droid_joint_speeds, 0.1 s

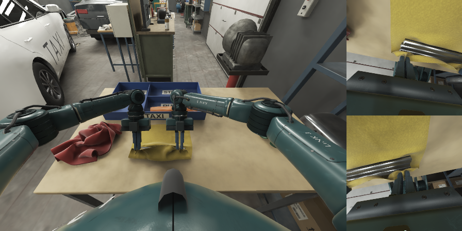R joints 73 9 -92 62 -72 101 55, 400 -28 51, -62 -1 -79, 1 -100 1, 8. L joints 70 29 -87 77 103 -105 50, 396 152 54, -62 -1 -79, 1 -100 0, 2. Torso joints 396. Base. Head 0 45. Camera 111 0 526, 71 0 -71, 0 -100 0

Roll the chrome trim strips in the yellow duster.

[-0.06, -0.28, -0.02, -0.68, 0.05, 0.21, -0.36, 0.95, 0.08, -0.24, -0.25, -0.59, 0.21, -0.07, -0.36, 0.97, -0.014, 0.000, 0.000, 0.00, 0.00, 0.00]
